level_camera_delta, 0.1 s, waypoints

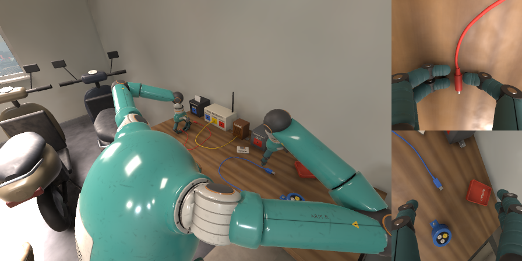R 289 474 524, 34 86 38, 88 -44 19, 126, tips 0 -75 146, 12 74 147, -12 74 147. L -136 623 950, 1 100 1, -76 1 -65, 17, tips 0 17 129, 12 -17 130, -12 -17 130. Base. Camera 622, -5 55 84, 100 8 0

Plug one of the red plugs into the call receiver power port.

R501499500500500500500 L500501500501499499496t500499500i500503500m500503500 B499500500
